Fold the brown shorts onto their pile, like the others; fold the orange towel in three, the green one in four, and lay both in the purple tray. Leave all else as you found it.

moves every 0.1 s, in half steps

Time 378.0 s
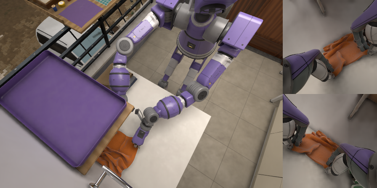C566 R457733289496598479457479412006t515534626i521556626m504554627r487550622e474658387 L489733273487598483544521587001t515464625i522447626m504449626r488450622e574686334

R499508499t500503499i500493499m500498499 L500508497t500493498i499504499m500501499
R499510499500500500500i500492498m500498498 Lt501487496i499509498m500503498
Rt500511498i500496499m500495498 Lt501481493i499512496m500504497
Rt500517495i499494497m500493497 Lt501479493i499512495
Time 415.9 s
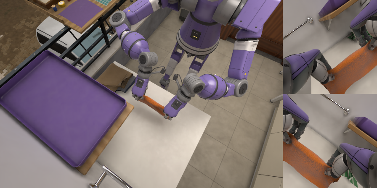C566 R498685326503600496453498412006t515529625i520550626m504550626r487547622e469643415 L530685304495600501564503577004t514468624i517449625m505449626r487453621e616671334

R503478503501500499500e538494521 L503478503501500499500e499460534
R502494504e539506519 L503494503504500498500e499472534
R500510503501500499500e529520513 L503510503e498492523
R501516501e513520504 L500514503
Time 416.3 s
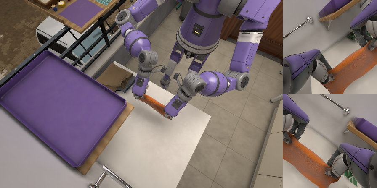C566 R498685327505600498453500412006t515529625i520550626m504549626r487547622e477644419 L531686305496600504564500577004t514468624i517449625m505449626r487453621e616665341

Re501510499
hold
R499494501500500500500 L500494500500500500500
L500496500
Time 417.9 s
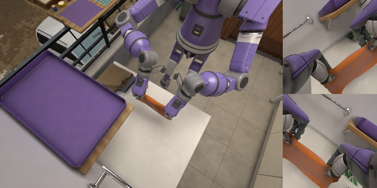C566 R498685327505600498453500412006t515529625i520550626m504549626r487547622e477645419 L531685305496600504564500577004t514468624i517449625m505449626r487453621e616665341

hold
R500488500499500501500 L500488500499500501500
R501476501496500502500 L501474501496500502500
R502458504492500503500 L503458503493500505500
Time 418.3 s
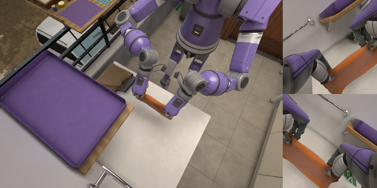C566 R498683327504600496453499412006t515529625i520550626m504550626r487547622e477644419 L531682305495600502564501577004t514468624i517449625m505449626r487453621e616665340

R502446504490500505500 L504446504492500506500
R502432504489500506500 L504432504490500508500
R503426506488500508500 L503426503489500509500
R503422506488500508500 L503422503488500511500
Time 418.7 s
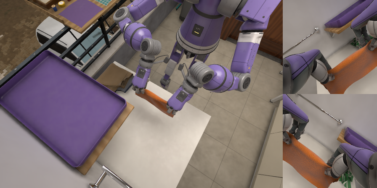C566 R499667328499599487453488412006t515529625i520551626m504550626r487547622e474641420 L531667306489599494564512576004t514468624i517449625m505449626r487453621e616663338

R502420504486500506500e487468499 L503422503489500509500
R502422504486500506500 L501422501489500509500
R500420503488500508500 L500422503489500509500
R499422501489500506500 L500422503490500508500
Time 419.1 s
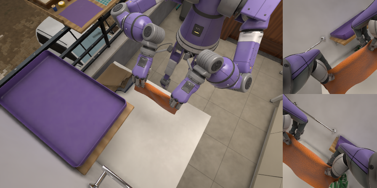C566 R499651328494597478454478414006t515529625i520551626m504550627r487547622e472635419 L531651306482597486563522575004t514468624i517449625m505449626r487453621e614658335

R500424500490500505500 L501422501492500506500
R500420500490500505500 L500420500492500506500
R500422500492500506500 L500424500492500506500
R500424500492500506500e495462487 L500424500492500506500
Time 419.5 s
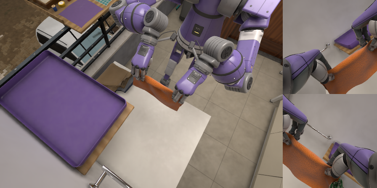C566 R499634328491596472455471416006t515530625i520551626m504550627r487547622e471628417 L531634306478596481561529573004t514468624i517449625m505449626r487453621e609651330

R500420500490500505500e495458487 L500420500492502509500
R500422500490500505500e497460489 L500420500493502507500
R499426499490500505500 L499426499492500506500
R499430499490500505500 L500430497492498506500
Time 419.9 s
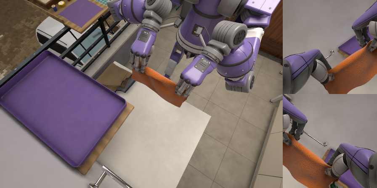C566 R498618327488593465456463418006t515530625i520551626m504550627r487547622e471620414 L531618306473593475560536571004t514468624i517449625m505449626r487453621e604643327

R499440499493500505500 L499440499493500505500
R499454499494500503500 L499454499496500504500
R500468500496500502500 L499470499496500504500
R500484500 L499484499
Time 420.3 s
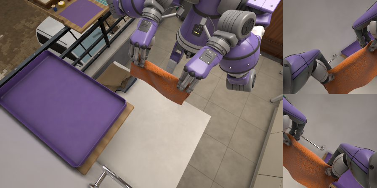C566 R498609327486591462457460419006t515530625i520551626m504550627r487547622e471615412 L531609305470591472559540570004t514468624i517449625m505449626r487453621e601637325

hold
hold
hold
R500500500
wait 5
B500499499
B502495497
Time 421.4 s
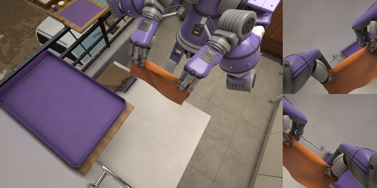C566 R498609327486591462457460419006t515530625i520551626m504550627r487547622e471615412 L530609305470591472559541570004t514468624i517449625m505449626r487453621e601636325

B506488493
B509481489
B512474486
L496500502i503515494 B514469483
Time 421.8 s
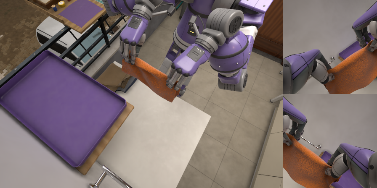C566 R488609331484591463455460420006t515530625i520551626m504550627r487547622e463615416 L519609308469591473561541568004t514468624i517449625m505449626r487453621e590636325

B515466481
B515466481
Lt500477492m500508496 B514468482
L500500500 B512472484
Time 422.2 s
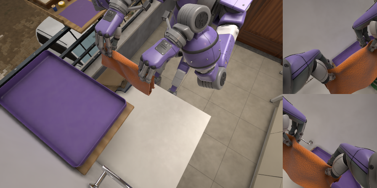C566 R467609339483591463450460423006t514530625i520551626m504551627r487547622e447615426 L497609314468591475564541565003t517468625i527451625m505449626r487453621e569636328

Li493512495 B510476486
R506498500499500501500 B508482490
Lt500476492i494513494 B505490494
Li496514494
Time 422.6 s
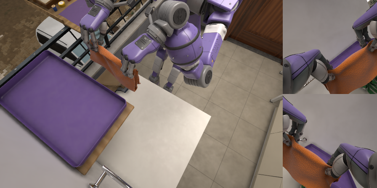C566 R455609344481591464448459425006t514530625i520551626m504551627r487547622e439615432 L485609319467591476567541563003t516468625i524451625m504451625r487453621e558636330

B500499500
Li493512495 B500499500
B501498499
B502497498
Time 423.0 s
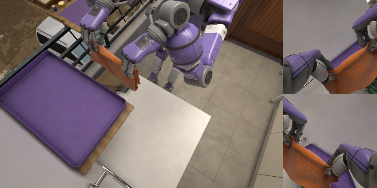C566 R456609344481591464448459425006t514530625i520551626m504551627r487547622e439615432 L486609319467591476566541563003t516468625i524451625m504451625r487453621e557636330

Li497514494 B502496497
B503495497
B503494497
B503493497
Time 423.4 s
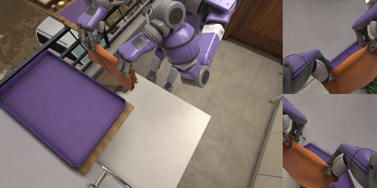C566 R452609345481591464447459425006t514530625i520551626m504551627r487547622e436615433 L482609320467591476567541562003t515469625i524451625m504450625r487453621e554636330

B503492496
B503492495
B504492495
B504492495
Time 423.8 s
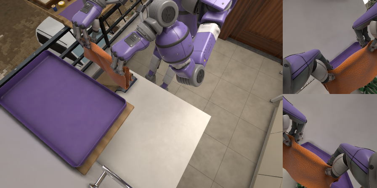C566 R448609348480591464446459426006t514530625i520551626m504551627r487547622e433615436 L477609322466591477568541561003t515469625i524451625m504450625r487453621e549636331

B504491495
B504491495
B505490495
R500500500 B505490494
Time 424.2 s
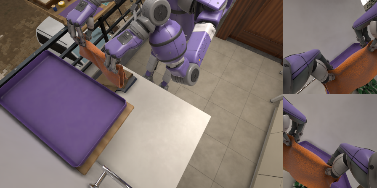C566 R442609351480591464445459427006t514530625i520551626m504551627r487547622e429615439 L471609324466591477569541560003t516469625i524451625m504450625r487453621e544636332

B505490494
B504490494
B504490495
B504490495
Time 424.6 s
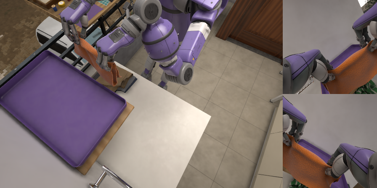C566 R436609354479591465444459428006t514530625i520551626m504551627r487547622e425615442 L465609327466591478570541559003t516469625i524451625m504450625r487453621e537636334

B505490495
B505490494
B504491494
B504492495
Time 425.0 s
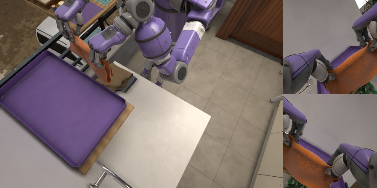C566 R431609357479591465443459429006t514530625i520551626m504551627r487547622e420615445 L458609329465591478571541558003t516469625i524451625m504450625r487453621e531636335

B504492496
B504492496
B503493496
B503494496
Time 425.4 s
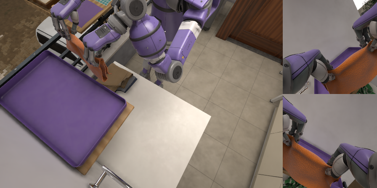C566 R426609359478591465442459429006t514530625i520551626m504551627r487547622e417615448 L454609331465591479571541557003t516469625i524451625m504450625r487453621e527636336

B502494497
B502495497
B502496497
B502496498
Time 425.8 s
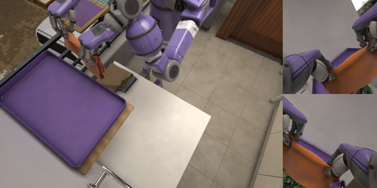C566 R423609361478591466441459430006t514530625i520551626m504551627r487547622e415615450 L451609333465591479572541556003t516469625i524451625m504450625r487453621e524636337

B501497499
hold
hold
hold
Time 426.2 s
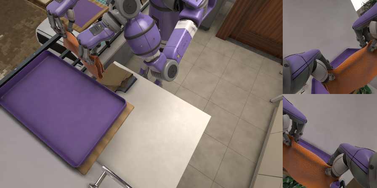C566 R423609362478591466441459430006t514530625i520551626m504551627r487547622e414615450 L450609333465591479572541556003t516469625i524451625m504450625r487453621e523636338

hold
hold
hold
hold
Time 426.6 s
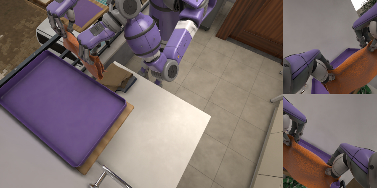C566 R423609361478591466441459430006t514530625i520551626m504551627r487547622e414615450 L450609333465591479572541556003t516469625i524451625m504450625r487453621e523636338

hold
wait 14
R494500497 L496500499
R487500496500498500500 L489500498500498500500
R477500495500496500500 L480500498501496499500
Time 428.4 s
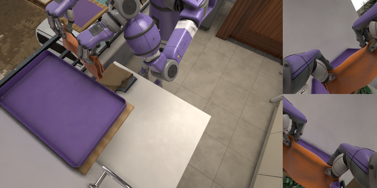C566 R422609361478591466441459430006t514530625i520551626m504551627r487547622e414615451 L449609333465591479572541556003t516469625i524451625m504450625r487453621e522636338

R470500494501496499500 L474500498501496499500
R463500491501494499500 L469500496501494499500
R460500488500494500500 L467502495500494500500
R458502489500494500500 L464502495500494500500
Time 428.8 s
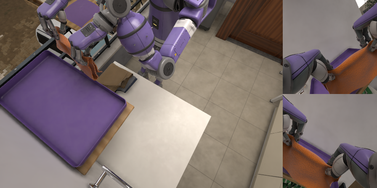C566 R414609359480592466444461427006t514530625i520551626m504551627r487547622e414616452 L443609332467592479570539560003t516469625i524451625m504450625r487453621e518634339

R457502491501494499500 L463502496501494499500
R457502491501492499500 L464502498501492499500
R457504491500492500500 L465504500501492499500e483480504
R457504491500492500500 L465504500501492499500e491472498
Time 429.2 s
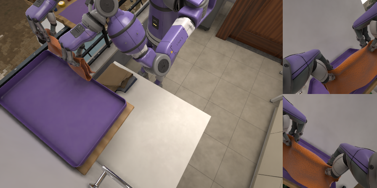C566 R406610357483592466447462424006t514530625i520551626m504551627r487547622e414616454 L436610332469592478568538563003t515469625i524451625m504450625r487453621e513631341

R457504491501494499500 L465504500501494499500e494468495
R460506491501494499500 L466506502501494499500e494470497
R460512491501492499500 L466512502501492499500e493474499
R460514493501492499500 L468512503501492499500e492474500
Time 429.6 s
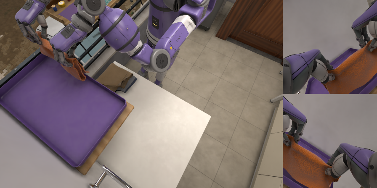C566 R397611355486593466451464420006t515530625i520551626m504551627r487547622e414616454 L428611332472593477564536568003t515469625i524451625m504450625r487453621e512624341

R460518493503492500500 L469516504501492499500e492476500
R467522492503492500500 L473522500503492500500e494482500
R475528491501492499500 L479530497504494498500e494494503
R484536494503496497500 L487536494504496498500
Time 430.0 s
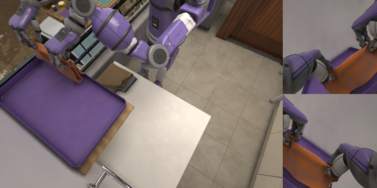C566 R390615354488594468455466417006t515530625i520551626m504550627r487547622e414618453 L423615332474594477561534572003t515469625i524451625m504450625r487453621e510620341

R490540493504500498500 L491542495503498497500
R494540492504500498500 L494540492503500497500
R492538488 L494538489
R488534481503500500500 L489534482503500497500
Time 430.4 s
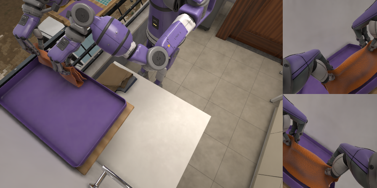C566 R388624352490595470456469416006t515530625i520551626m504550627r487547622e414621452 L421625330476595479561531573003t515469625i524452625m504450625r487453621e511625342

R483532477 L485530475
R482528473501500499500 L480528471
R482528473503500497500 L480528471503500500500
R482526473 L482526473
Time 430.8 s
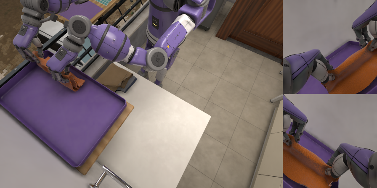C566 R385630347491595471456471415006t515530625i520551626m504550627r487547622e416622447 L417630325477595480561530574003t515469625i524452625m504450625r487453621e510626343

R482526473503500500500 L482526473503500497500
R483526474503500500500 L482524475503500497500
R485520478503500500500 L485520478
R489514482 L491516483501500499500
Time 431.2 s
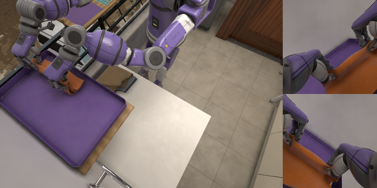C566 R381636341492596474456473414006t515529625i520551626m504550627r487547622e418621441 L413636319479596483561527574003t515469625i523452625m504450625r487453621e508626344

R492510488501502499500 L494512489
L497504494
L499500499
hold
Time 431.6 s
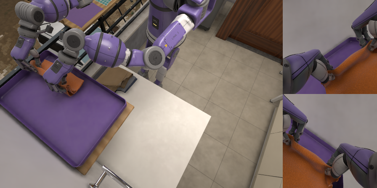C566 R380637339492596475455474415006t515529625i520551626m504550627r487547622e419621438 L412637318480596483562526574003t515469625i523452625m504450625r487453621e508626344

R500500500
hold
R497502497 L497504497
R495506493 L495506493
R494508489501500499500 L494510489503500500500
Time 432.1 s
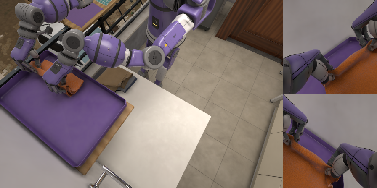C566 R379638339493596475455474415006t515529625i520551626m504550627r487547622e420621438 L412638317480596483562526574003t515469625i523452625m504450625r487453621e507626345

R491512486504500498500 L491512486504500498500
R488514484 L488514484
R488518481503500500500 L488516481501500499500
R486518479503500500500 L486518479503500497500
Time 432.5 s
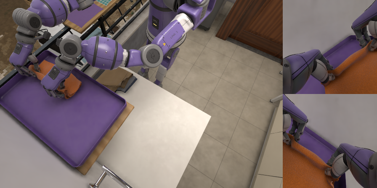C566 R377642335494597477455477414006t515529625i520551626m504550627r487547622e422619432 L409642313481597486562523575003t515469625i523452625m504450625r487453621e505625346

R486516479501500499500 L488516481
R488514481503500497500 L489514482501500499500
R488512484 L489514485
R492510488 L492510488501500499500
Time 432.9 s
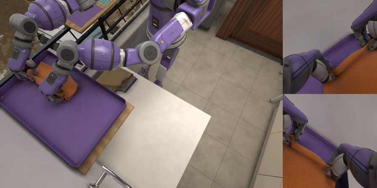C566 R375644332495598479455479413006t515529625i520551626m504550627r487547622e427614424 L407644310482597487562522575003t515469625i523452625m504450625r487453621e503623348

R494510492501500501500 L495510490
hold
L497506497
Rt502525492
hold
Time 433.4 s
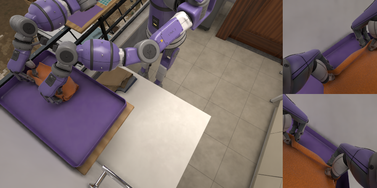C566 R374645331495598479455479413006t515529625i520551626m504550627r487547622e429613421 L407645309483598487562521575003t515469625i523452625m504450626r487453621e502622349

hold
R497504497
R496502496496500502500t502521494i500489496m500495497r500503500 L498502496497500503500t502479493i497509496m500504497r500497501
R495498493492500503500t501507497i502506501m499509499r499514501 L495498493492500506500t501494497i498494500m500491500r500488501
R492494490486500506500t500493499i501518501m500522499r499524501 L494496489489500509500t500509499i498478501m500480500r499479501
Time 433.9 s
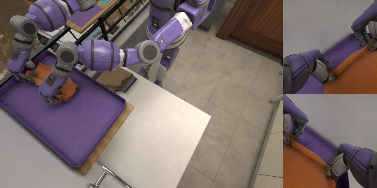C566 R374644330494597477455476414008t515529625i521552626m504552627r487551622e429614422 L406644309481597485562524575005t514469625i523450626m504448625r487449622e502623349

R489490488483500509500t500488499i500522500m500523499r499524500 L491490486486500512500t501514500i500475501m500475501r500478500
R489484488481500509500t500485500i499522497m501518499r501515499 L491484486485500513500t501517500i498479499m500481499r501486499
R492478490482500508500t500488500i500514497r501508499 L494478489484500512500t501514500i499488499m500491499r501490499
R495474493486500506500t500495500i500505499m500503500r501504499 L495476493486500509500t500506500i499496499r500494500
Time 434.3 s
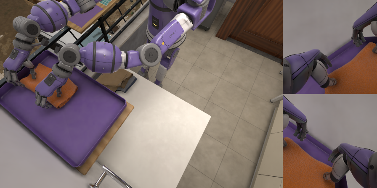C566 R372642328488593466457465417042t515518624i521575625m504575625r487574622e426618426 L404642306474594477560535572042t515482624i521426626m504424625r487429622e504625347

R498470496492500506500t500501500 L497470497490500508500t499500500e507490493
R500470500 L500470500t500497500r500498500
R502470504499500501500 L503468503t500497500
R505472507 L505472507
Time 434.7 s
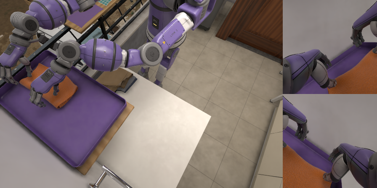C566 R371634327485591461458459419045t515517624i521577625m504577625r487577621e425617427 L404634305470591471558541570045t515484624i521423625m504423625r487424622e505623346

R508472510501500499500 L508472510501500499500
R511472512e487488518 L511474512503500497500
R512476516503500497500 L512476516
R512480519 L512478519504500498500
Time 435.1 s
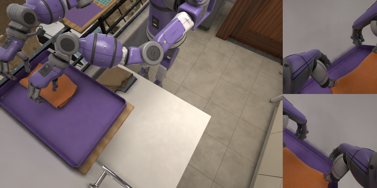C566 R373629330486592462458460419044t515517624i521577625m504577625r487577621e423615431 L406629308471592472559540570044t515483624i521424625m504423625r487423622e505621345

R514480518504500498500 L514480521
R515480519504500498500 L515480519503500497500
R517480520504500498500 L516482518504500496500
R517484520506502497500 L515482516505502494500
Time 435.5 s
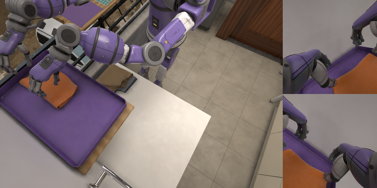C566 R376625333487593464457462418044t515517624i521577625m504577625r487577621e420615435 L409625312472592474559538571044t515483624i521424625m504423625r487423622e506620344

R517486520507504495500 L514484518505504494500
R518486519508504494500 L515486519507504495500
R519486520508502494500 L516488518508504494500
R519488520508502497500 L516488518507504493500
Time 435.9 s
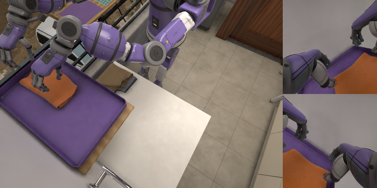C566 R380621338490595470454469417044t515517624i521577625m504577625r487577621e419613438 L413621316475595480563531571044t515483624i521424625m504423625r487423622e507618343

R519490520508504497500 L516490518505502494500
R518492519507504495500 L515492516507502495500
R515496516507502495500 L513496512507502495500
R512498514 L510496509504502496500
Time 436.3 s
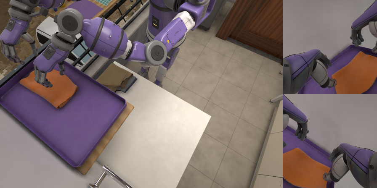C566 R384620343491597475451474417044t515517624i521577625m504577625r487577621e418612440 L416620320479596485565526572044t515483624i521424625m504423625r487423622e508617343

R509498508503500497500 L507498507
R504500504
hold
R500500500
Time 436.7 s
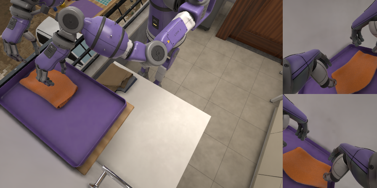C566 R386619344492597476451476417044t515517624i521577625m504577625r487577621e418612440 L417619321480597485566525571044t515483624i521424625m504423625r487423622e508617342

hold
B499500501
B493499511
B483498528
B472496545
